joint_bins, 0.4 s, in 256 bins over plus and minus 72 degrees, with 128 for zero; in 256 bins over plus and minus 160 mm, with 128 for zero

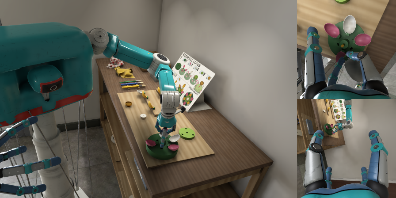R joints 79 70 -82 87 -3 60 154, 491 -177 428, -6 97 -24, 92 15 37, 126, tips 0 -73 123, 72 0 123, 0 72 123, -72 0 123. L joints 41 59 -49 101 -113 100 76, 407 382 140, -14 20 -97, 84 55 -1, 9, tips 0 9 122, 84 0 118, 0 -13 122, -76 0 121. Torso joints 601. Base. Camera 863 -262 769, -58 64 -51, 71 70 8

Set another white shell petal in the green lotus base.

128 128 128 128 128 128 128 255 128 128 128 128 128 128 128 128 128 128 128 128 125 119 122 116 119 118 125 0 128 128 128 128 128 128 128 128 128 128 128 128 128 128 128 128
